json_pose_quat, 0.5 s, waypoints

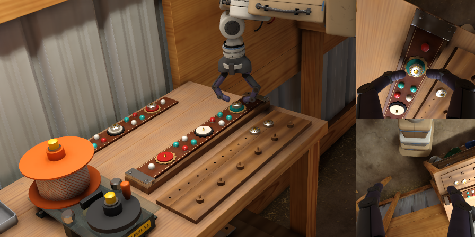R 284 16 303, 0 0 -100, 0 100 0, 126, tips 0 -74 146, 0 74 147. L 494 334 50, 0 1 -100, -66 -75 0, 36, tips 0 27 130, 0 -26 131. Base. Camera -618 887 717, 83 -28 -49, -37 -92 -11
{"right": {"position": [0.284, 0.016, 0.303], "rotation": [0.001, 0.000, -1.000, 0.001], "gripper": 0.126, "thumb": [0.000, -0.074, 0.146], "index": [0.000, 0.074, 0.147]}, "left": {"position": [0.494, 0.334, 0.050], "rotation": [0.002, -0.936, 0.351, 0.001], "gripper": 0.036, "thumb": [0.000, 0.027, 0.130], "index": [0.000, -0.026, 0.131]}, "base": [0.000, 0.000, 0.000]}

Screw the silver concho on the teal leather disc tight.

{"left": {"position": [0.495, 0.334, 0.036], "gripper": 0.025, "thumb": [0.000, 0.021, 0.130], "index": [0.000, -0.021, 0.131]}}
